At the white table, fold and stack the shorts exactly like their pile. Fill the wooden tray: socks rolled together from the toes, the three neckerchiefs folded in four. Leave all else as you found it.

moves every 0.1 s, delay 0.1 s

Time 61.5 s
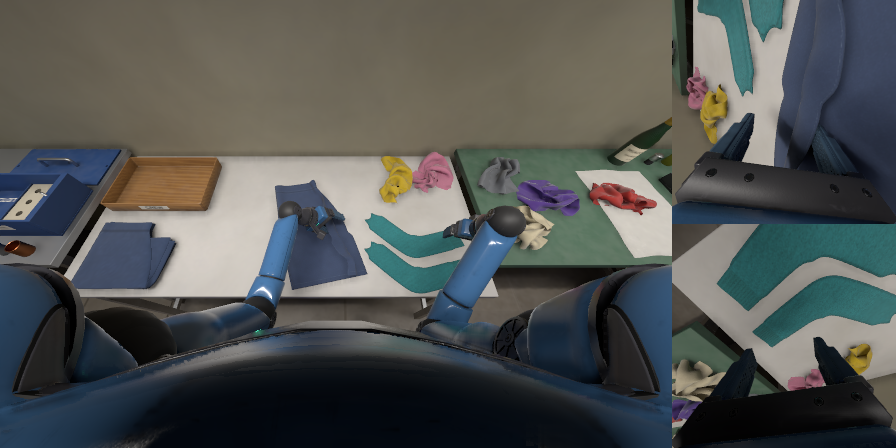C560 R603665331508595530403500526080e561649254 L500693360562574524431567472080e451646267 E500560

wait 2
L502498501
L505497502
L507496503
L509495503
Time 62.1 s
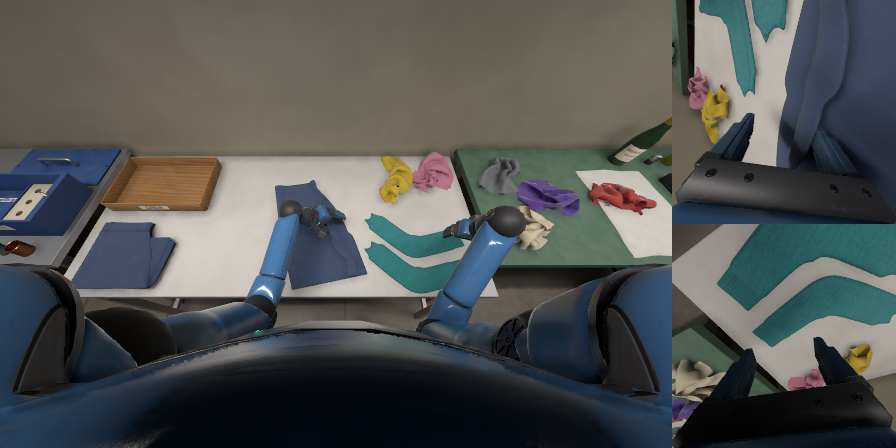C560 R603665331508595530403500526080e561649254 L502692360562574524431567472080e451646267 E500560

L511494504
L511494504
L510496504
L509498504
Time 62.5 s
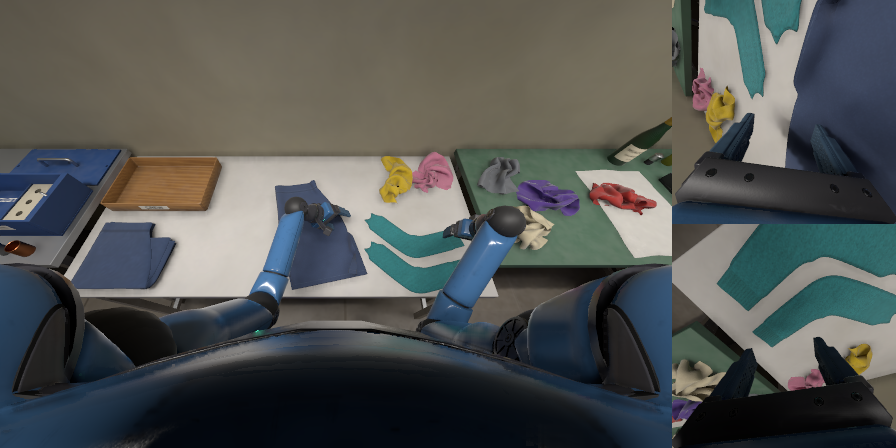C560 R603665331508595530403500526080e561649254 L507690362562574524431567472080e453645270 E500560

L509498504
L509498503
L509498503
L509499503
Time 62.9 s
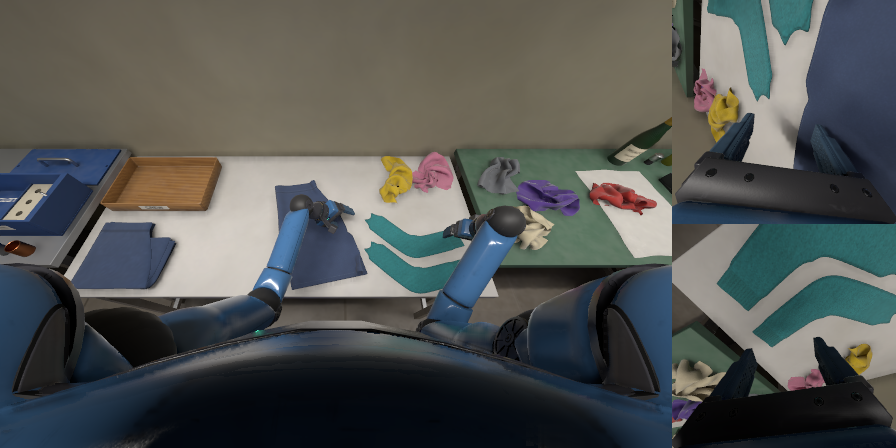C560 R603665331508595530403500526080e561649254 L511689364562574524431567472080e454645272 E500560

L509500504
L508501504
L508502503
L508503503
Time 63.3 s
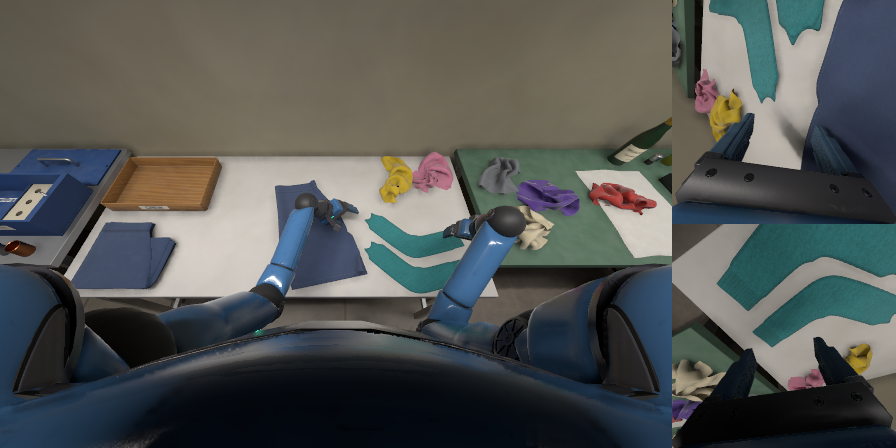C560 R603665331508595530403500526080e561649254 L514689365562574524431567472080e456644274 E500560

L508503503
L507503503
L507503502
L507503502
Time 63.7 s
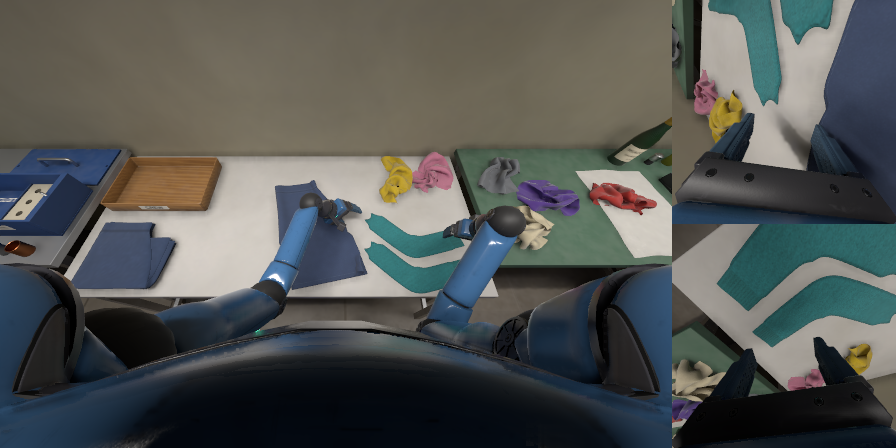C560 R603665331508595530403500526080e561649254 L518691367562574524431567472080e457643276 E500560

L505503502
L504502502
hold
hold
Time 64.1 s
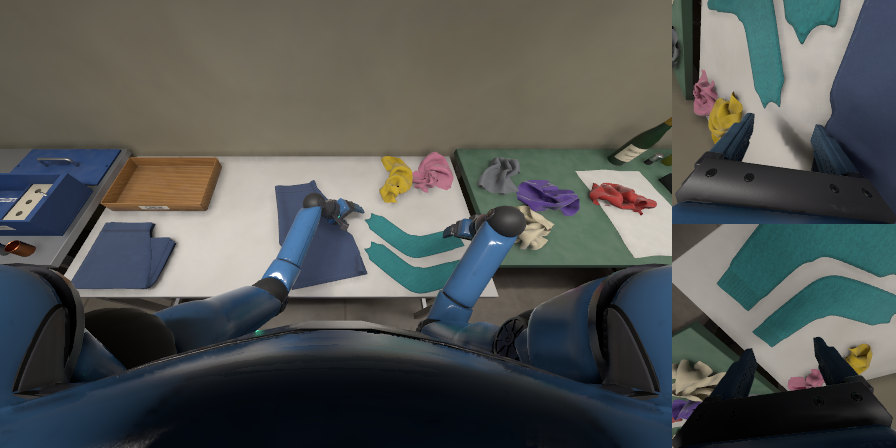C560 R603665331508595530403500526080e561649254 L520692367562574524431567472080e458642277 E500560

hold
R498500500500496500500 L499495500
R496500501500493500500 L499490500
R493500502500492500500 L498485500
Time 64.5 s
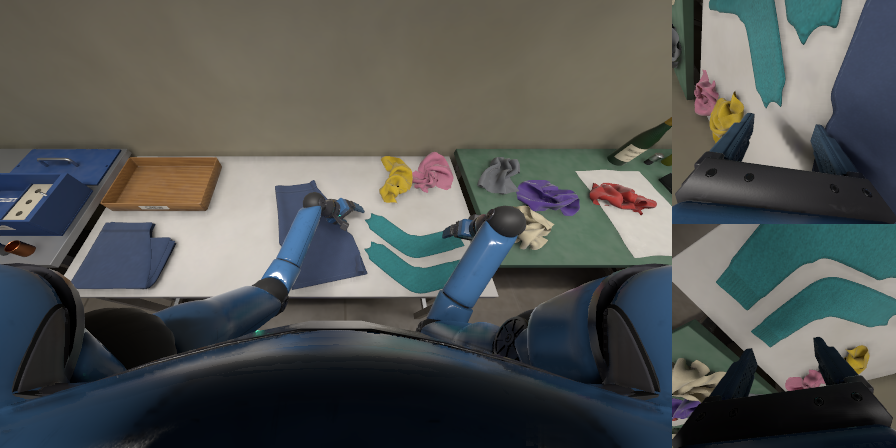C560 R602665331506595530402500521080e561649254 L519690368562574525431567472080e458642277 E500560

R490499502500491500500 L498483499
R487499503500491500500 L498485500
R486500503500492500500 L497489500501501501500
R485500504500492500500 L496493500502506503500
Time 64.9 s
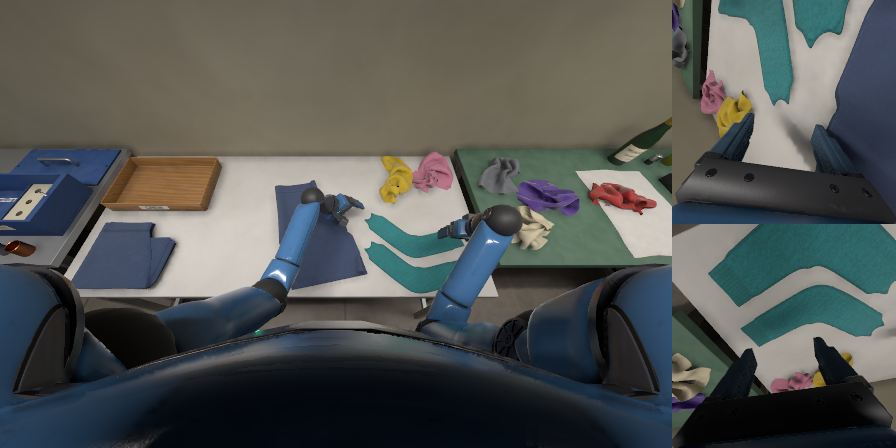C560 R597665332502595531400500508080e561649254 L518684368562575525430567473080e457642277 E500560

R484500504500491500500 L494498499503512505500
R483500504499488499500 L491500498503514506500
R481501505498485498500 L488501496503515506500
R478502506498484498500 L486500496503515506500
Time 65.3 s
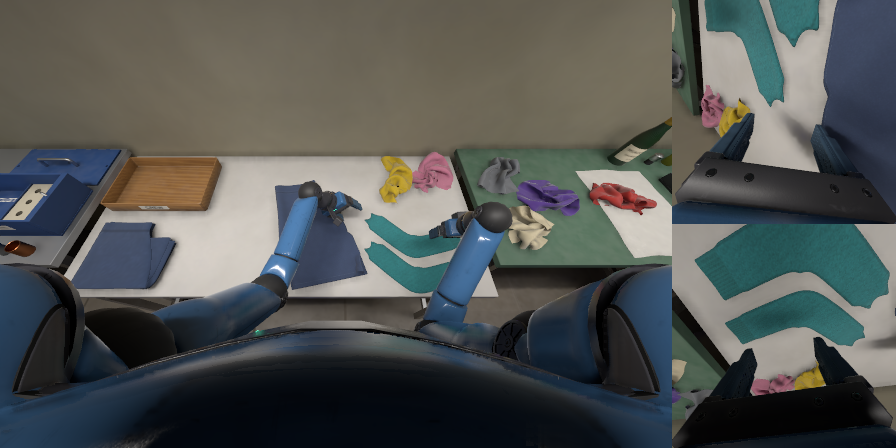C560 R590665334499595530400501493080e560649254 L515683367560578518423562488080e457641279 E500560

R475503507498483498497 L483500496503514507497
R472504508498483498500 L480501495503514507500
R470505508498484498500 L478501494503514506500
R467507509498484497500 L477501493503515506500
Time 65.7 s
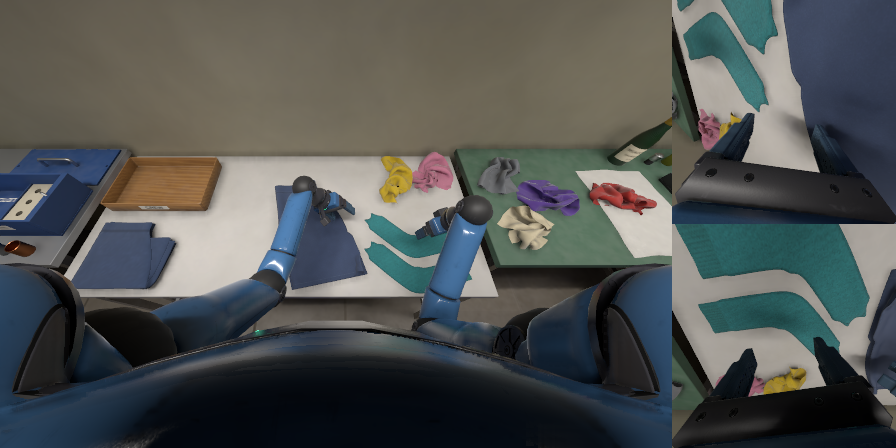C560 R577667337495597525406504465080e559649256 L506684364554584508416553512080e456640282 E500560

R465507510498484497500 L476501492503515507500
R464508510498484498500 L474501492504514507500
R463508510499484498500 L473501492504514507500
R461509510498484498500 L472501492503514507500
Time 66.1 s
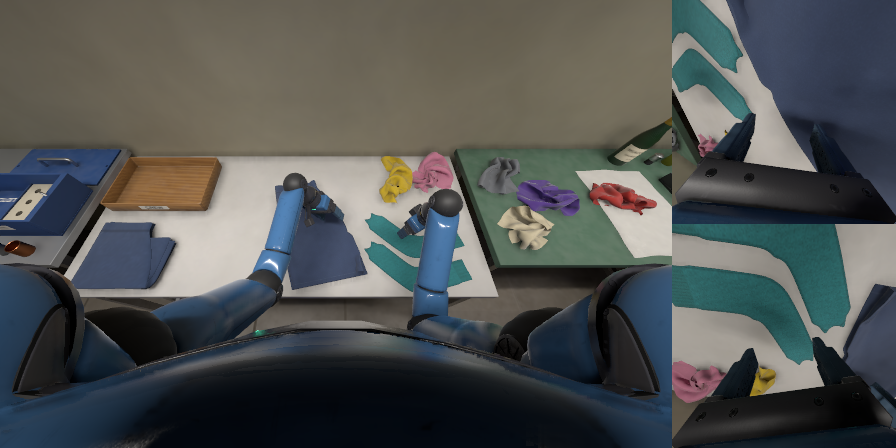C560 R561671342494598521418507443077e556648258 L495684361547588502416543533077e453641282 E500560

R460509511498483498500 L472501492503514506500
R461509512498483498500 L472502492503515506497
R461510511498484498497 L472501491503515507500
R461509511498484498500 L471501491503514507500
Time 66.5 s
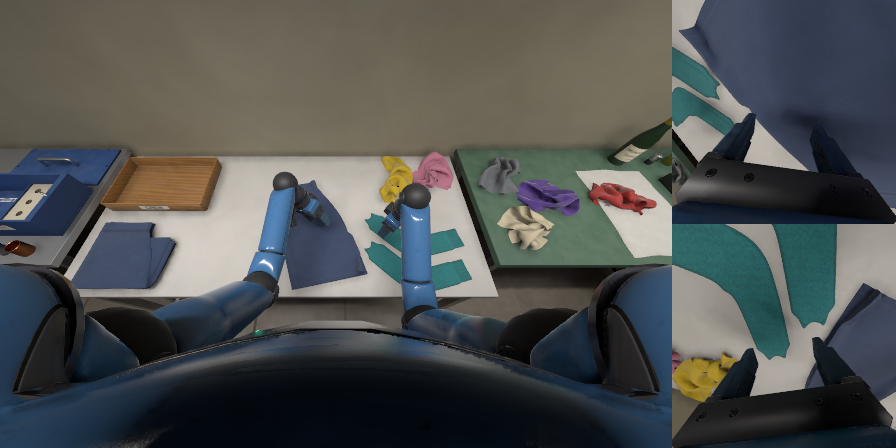C560 R544675347493598516435507424077e553647264 L482685357538593497422534553075e451641281 E500560

R461509510498484498500 L472501491503514507500
R462509511498484498500 L473501492503514507500
R464509511498484498500 L474501492503515506500
R465509510498483498500 L474501492504515506500
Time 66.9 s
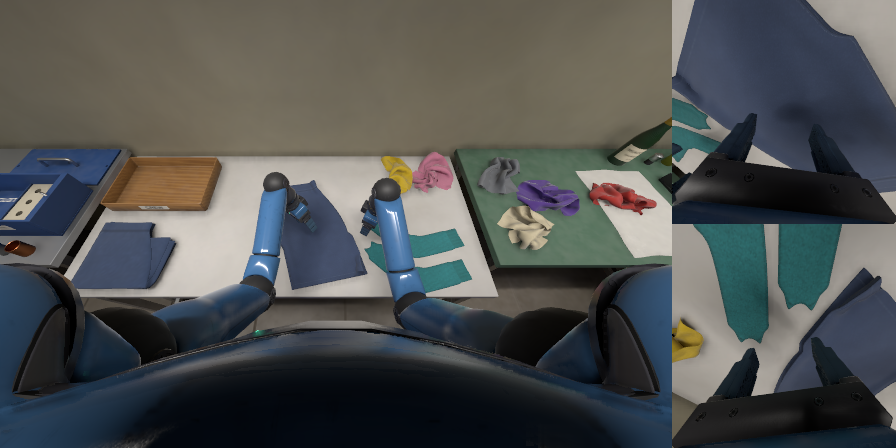C560 R527680352493599510456506411074e548645271 L470685354528596494433523571074e449642279 E500560

R467509509499483498500 L475501493504514507500
R470508508499484498500 L478501493503514507500
R472507508498484498497 L480501493503514507497
R475506507498484498500 L482500494503514507500
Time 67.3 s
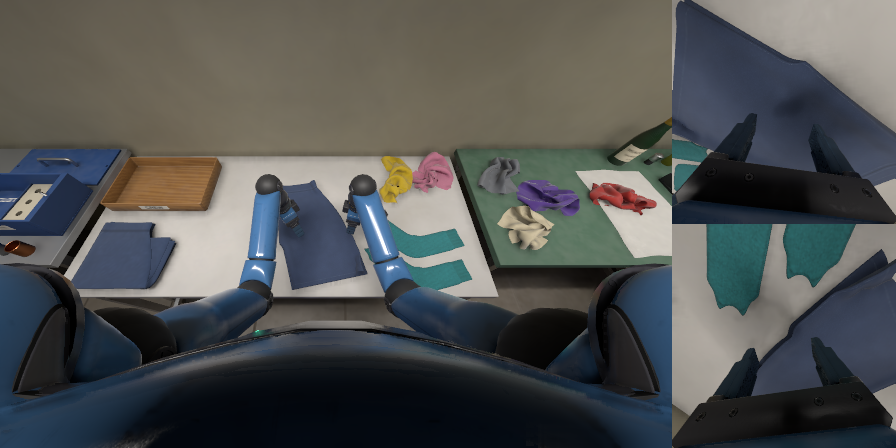C560 R513684356495600506480505402074e542641279 L460686351517598495449513585074e448644275 E500560

R478505506498484498500 L484501495503515507500
R482504505498484498500 L487501496503515506500
R486503504498484498500 L490500497504514506500
R490502503498484497500 L493500498504514507500
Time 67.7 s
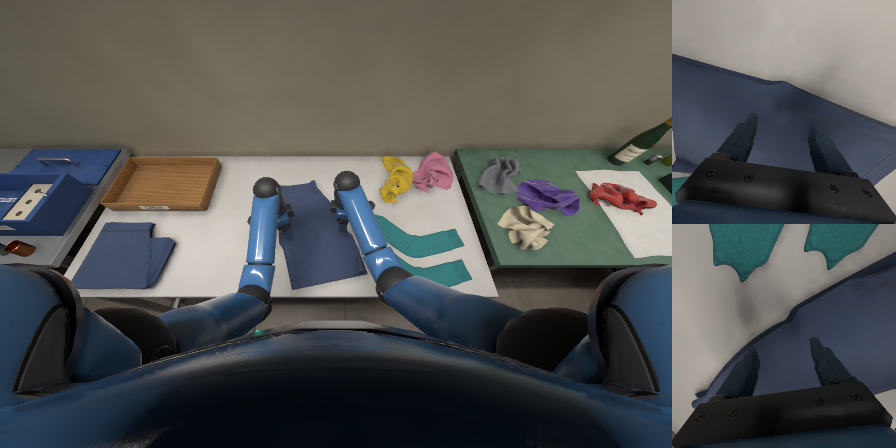C560 R505686358498600501505502400071e537638284 L454686349506600498468504595071e448645272 E500560

R494501502499485497500 L496500498503513506500
R497500501499490499500 L498500499502508504500
hold
hold
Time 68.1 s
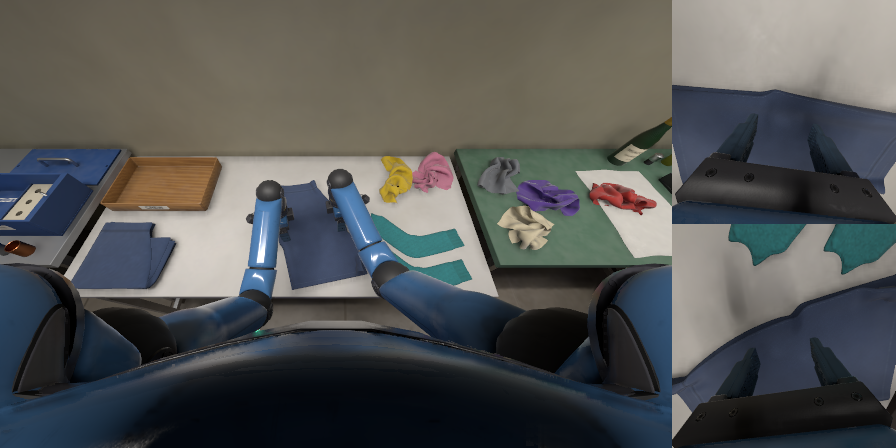C560 R503686359500600499520499402071e535636286 L453686349500600500480500598071e448645271 E500560

R500502499 L501502500
R500505499 L500505500
R500509499 L500509499
R499512500 L500512499
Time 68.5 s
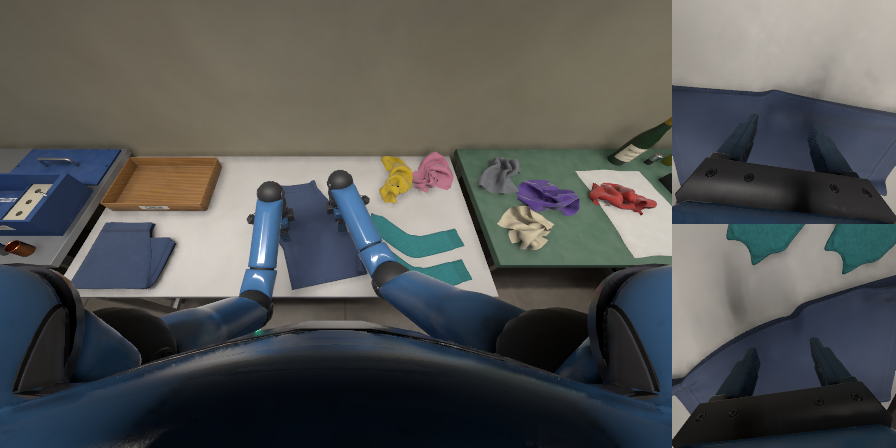C560 R503688359500600500520500402071e536637286 L453688349500600500480500598071e448645270 E500560

R499515500 L500515499
R499516500 L499516499
R499516499 L499516499
R499515499 L500515500
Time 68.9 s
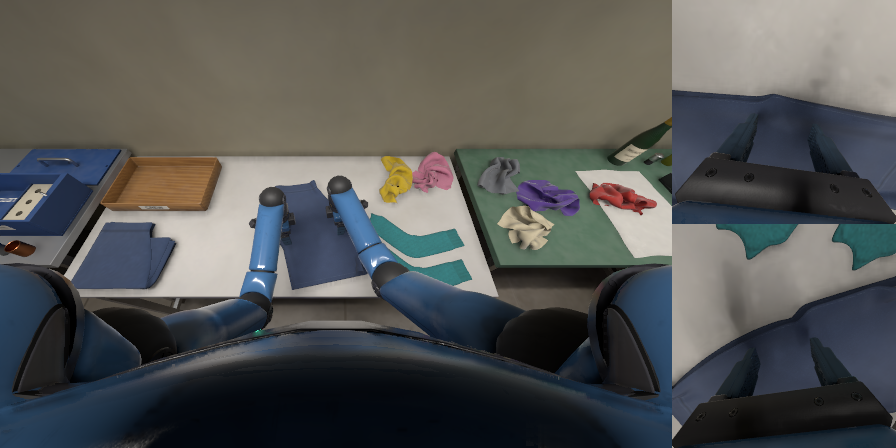C560 R503695358500600499520499402071e535637286 L453695348500600500480500598071e448646269 E500560

R499512500 L500512500
R500510500 L500509500
R500507500 L500507499500500500497
R500505499 L500505500
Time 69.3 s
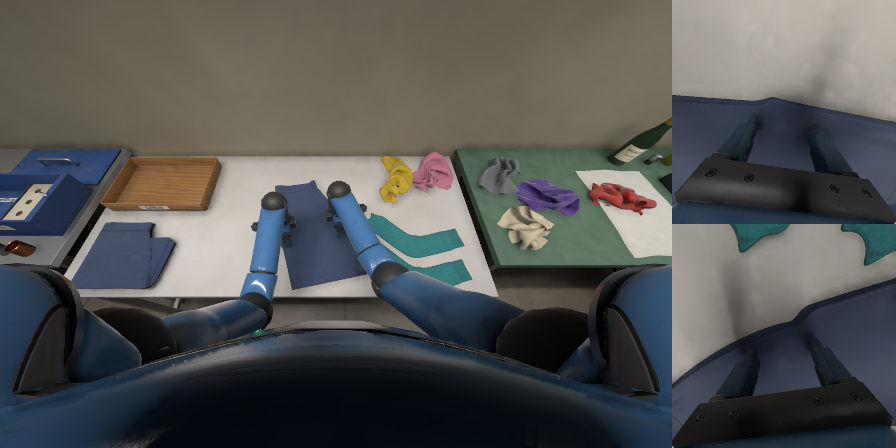C560 R503700358500600499520499402071e535636286 L453700348500600500480500598071e448646268 E500560

R500503500501500500497 L500504500
R500503500500500500496 L500503500500500500509
R500503499500500500509 L500502500
L500502500
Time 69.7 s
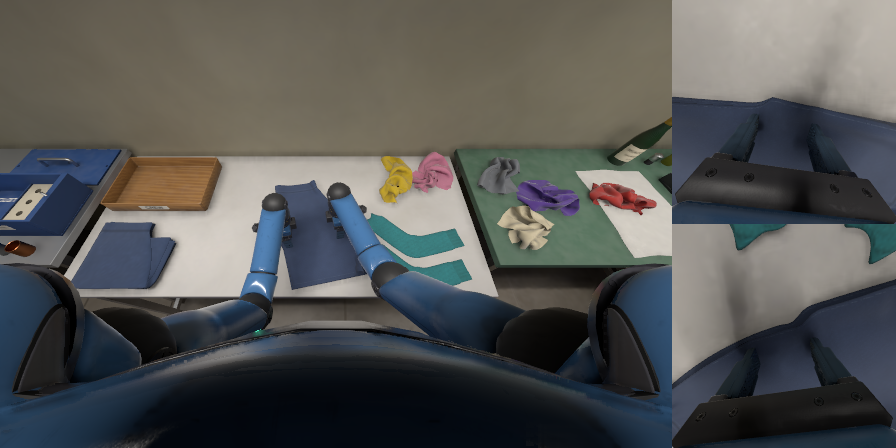C560 R503701358500600500520500402067e535637286 L453701349500600500480500598069e448646269 E500560

hold
hold
hold
hold
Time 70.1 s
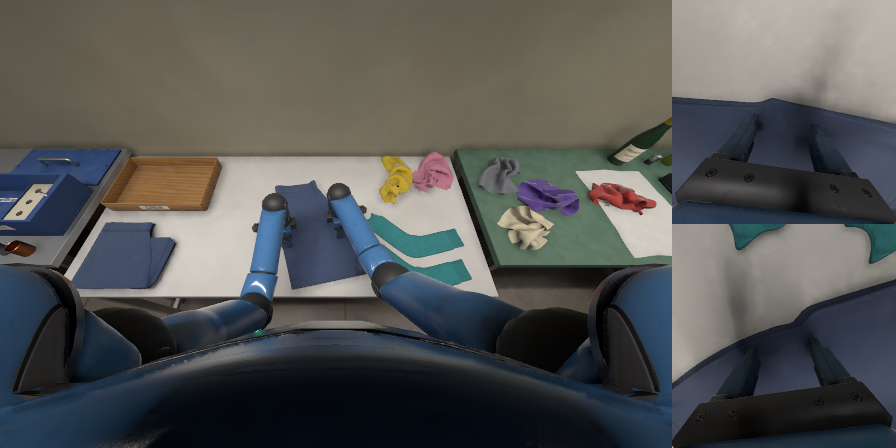C560 R503701359500600500520500402069e535637286 L453701349500600500480500598069e448646269 E500560

hold
R500502500500500500493 L500502500500500500493
hold
hold
R500501500500500500504 L500502500500500500504
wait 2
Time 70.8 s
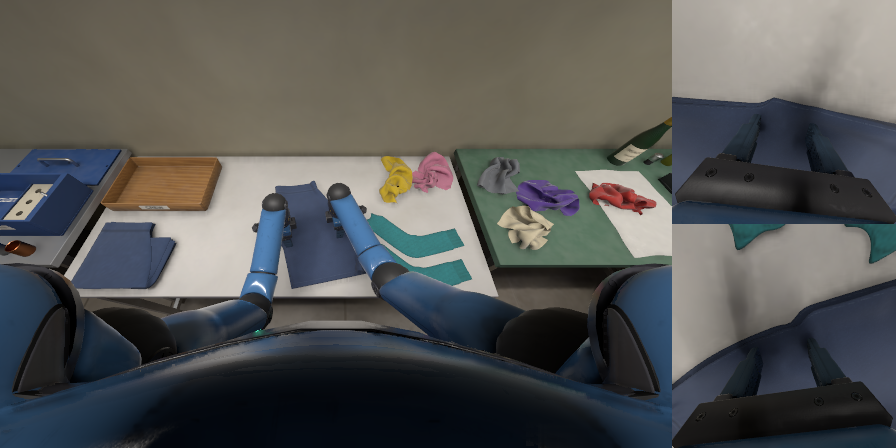C560 R503701358500600500520500402063e535637286 L453701349500600500480500598063e448646269 E500560

R500501500500500500494 L500502499500500500493
hold
R500502500500500500493
L500502500500500500504
hold
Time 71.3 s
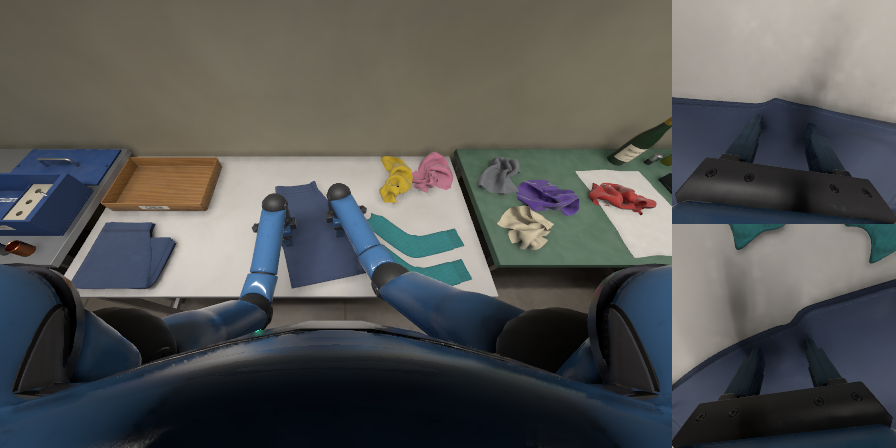C560 R503701359500600500520500402057e535637286 L453701349500600501480499598057e448646269 E500560

hold
R501501500499500500493 L500502500500500500494
hold
L500502500499500500494
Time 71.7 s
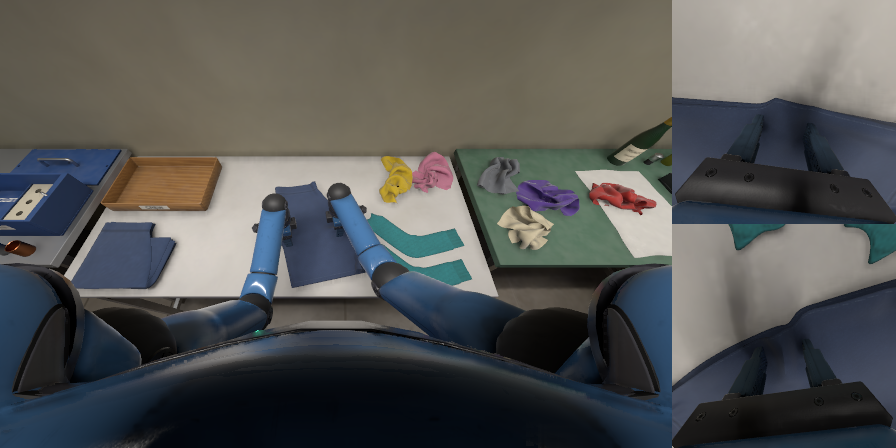C560 R503701358500600500520500402050e535637286 L453701349500600501480499598057e448646269 E500560

hold
hold
hold
R500502500500500500494 L500502500500500500492
hold
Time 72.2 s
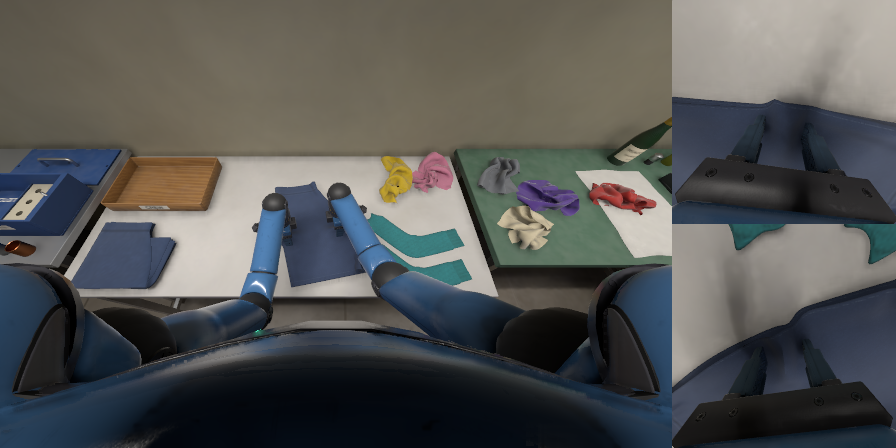C560 R503701358500600500520500402050e535637286 L453701349500600500480500598045e448646269 E500560

hold
hold
hold
hold
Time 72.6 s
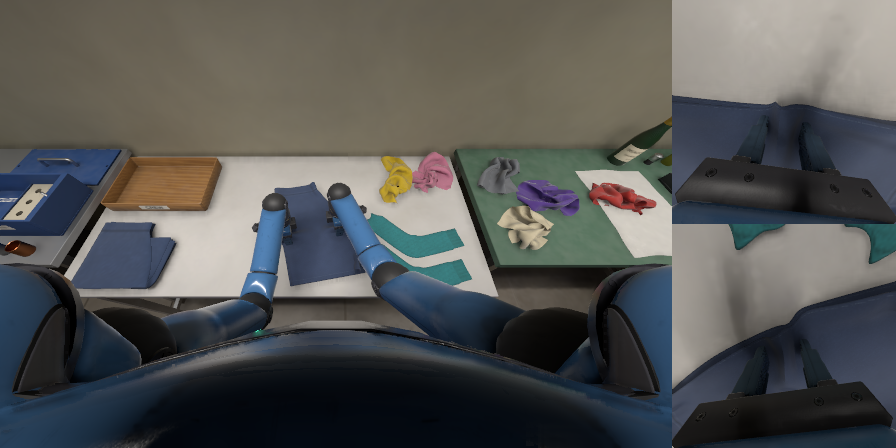C560 R503701359499600500520500402044e535637286 L453701349500600500480500598044e448646269 E500560

R500501500500500500493 L500502499500500500494
hold
L500502500
hold
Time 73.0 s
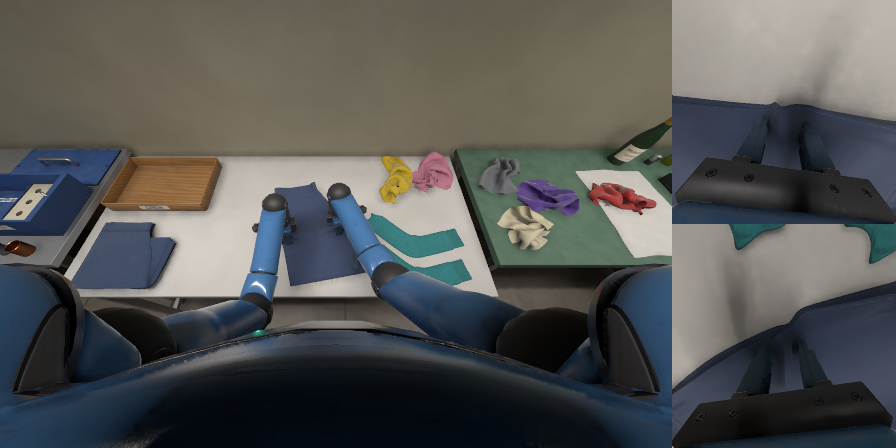C560 R503701358499600500520500402038e535637286 L453701349500600500480500598039e448646269 E500560

hold
hold
R500502500500500500493 L500502500500500500493
hold
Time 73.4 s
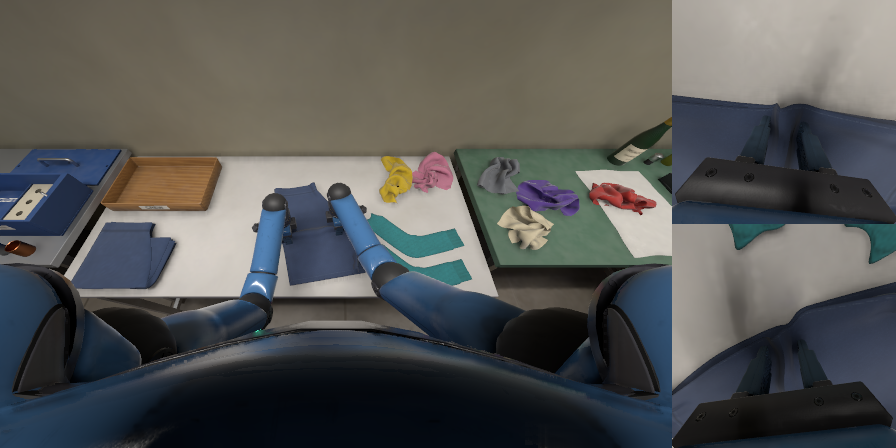C560 R503701358499600500520500402038e535637286 L453701349500600500480500598033e448646269 E500560

hold
hold
R500501500500500499504
hold
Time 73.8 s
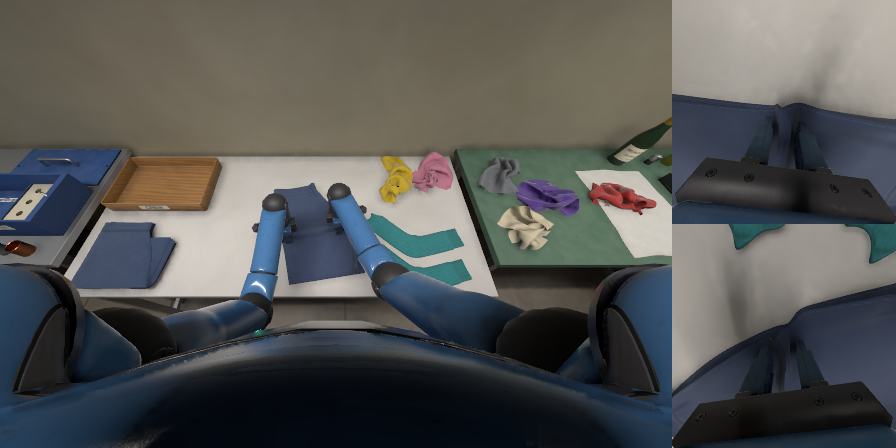C560 R503701358500600500520500402031e535637286 L453701349500600501480499598032e448646269 E500560

R500502500500500500500
R500502500500500500493 L500502500500500500493
hold
hold
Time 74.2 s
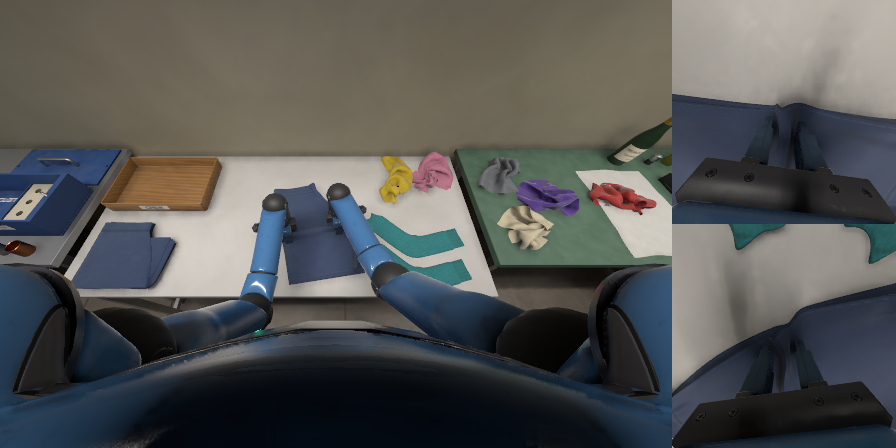C560 R503701359500600500520500402032e535637286 L453701349500600501480499598031e448646269 E500560

hold
hold
hold
R501501500500500500493 L500502499500500500493
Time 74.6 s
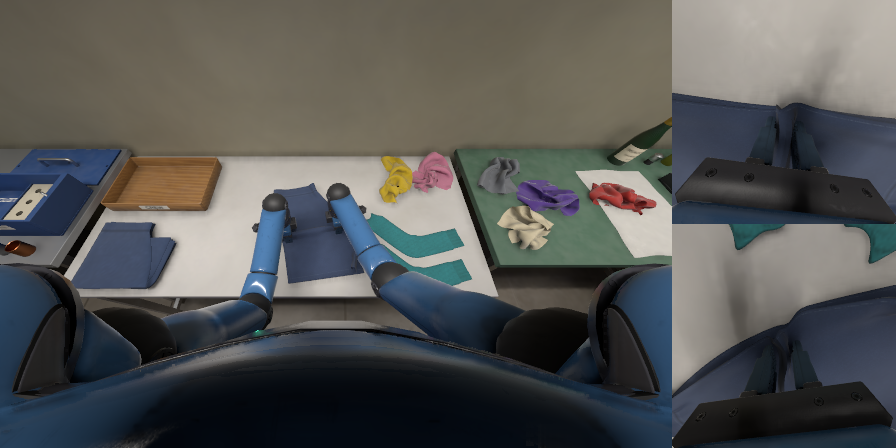C560 R503701358500600500520500402025e535637286 L453701349500600501480499598025e448646269 E500560

hold
hold
hold
R500502500500500500493 L499502500499500500493
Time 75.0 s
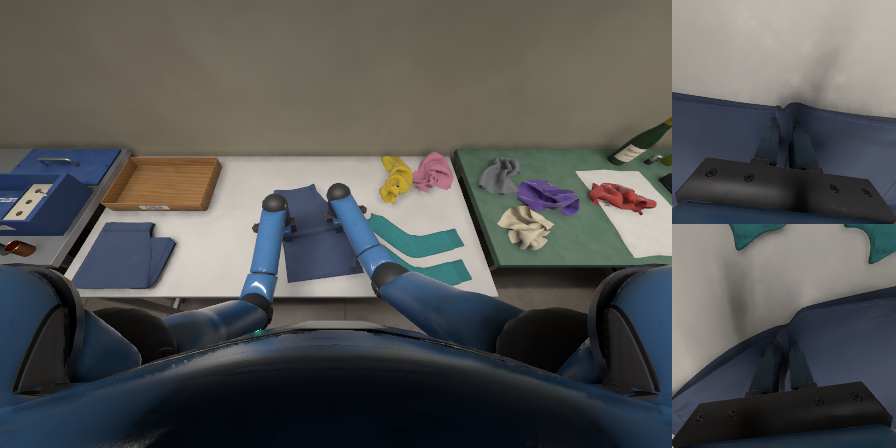C560 R503701358500600500520500402018e535637286 L453701349500600501480499598019e448646268 E500560

hold
hold
hold
R500501500499500500496 L500502500500500500493
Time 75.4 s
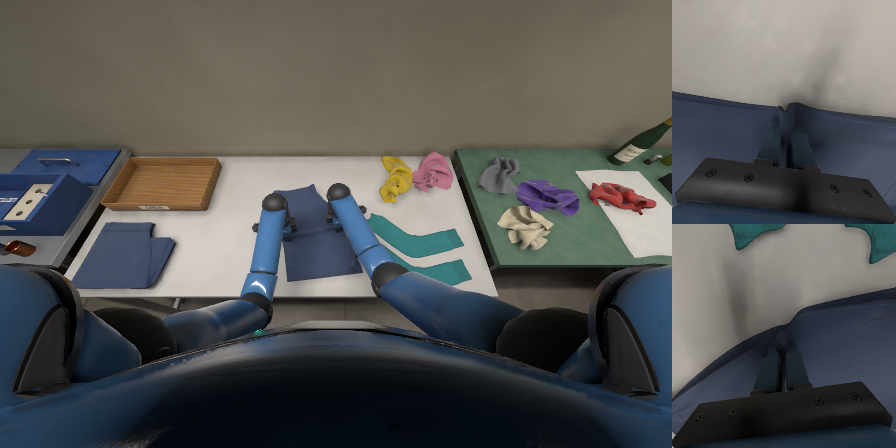C560 R503701359500600501520501402012e535637286 L453701349500600500480500598015e448646269 E500560

hold
hold
hold
R500502500500500500495 L500502499500500500493
hold
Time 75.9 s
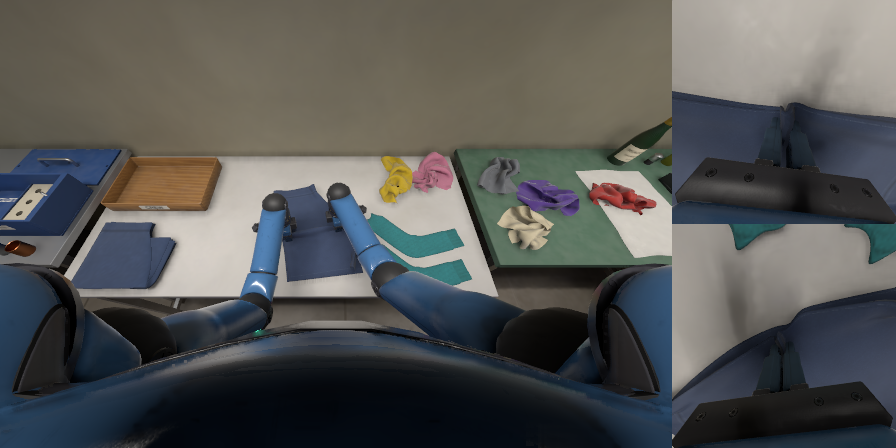C560 R503701359500600500520500402004e535636286 L453701349500600500480499598013e448646269 E500560

hold
L499502500
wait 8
R500500500
R500498500
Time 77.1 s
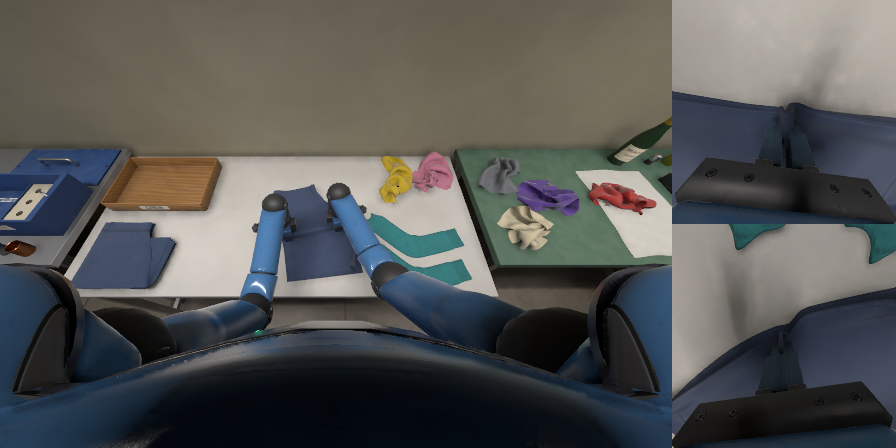C560 R503701359500600500520500402004e535637286 L453701349500600501480499598013e448646269 E500560

R500497500
R500497500
R499498500
R497499499
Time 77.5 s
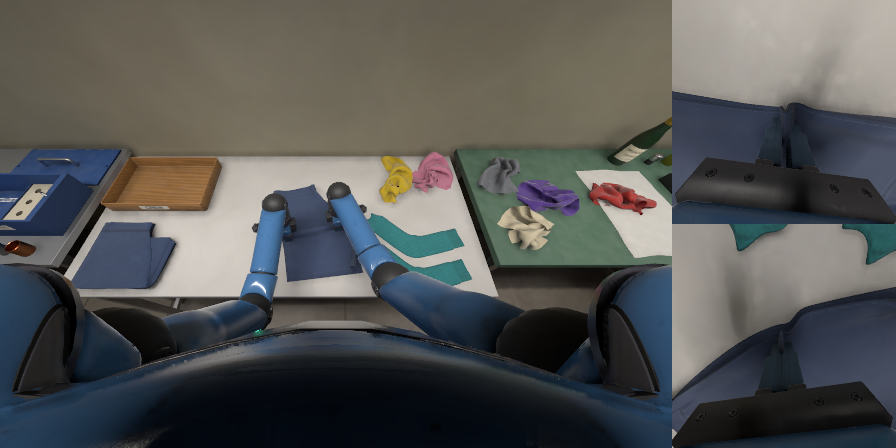C560 R503700358500600500520500402004e535637286 L453701349500600501480499598013e448646269 E500560

R495499499
R494499498
R494500498
R495500499500500500511
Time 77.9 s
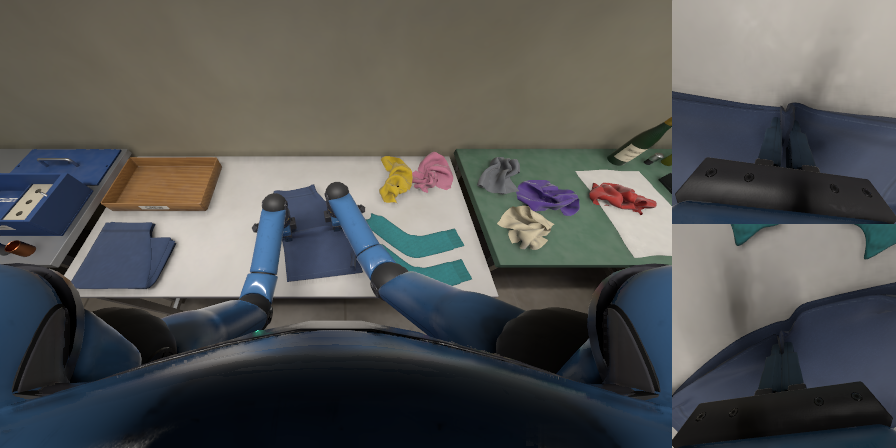C560 R501700358500600500520500402004e534637286 L453701348500600501480499598013e448646269 E500560

hold
R499499500
hold
R500500500500500500515
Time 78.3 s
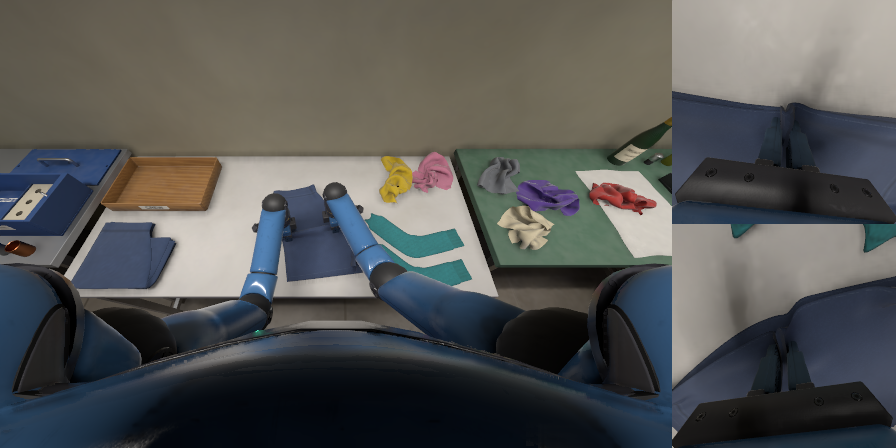C560 R500699357500600500520500402015e534636286 L453701349500600501480499598013e448646269 E500560

hold
hold
hold
R500499500500500500515
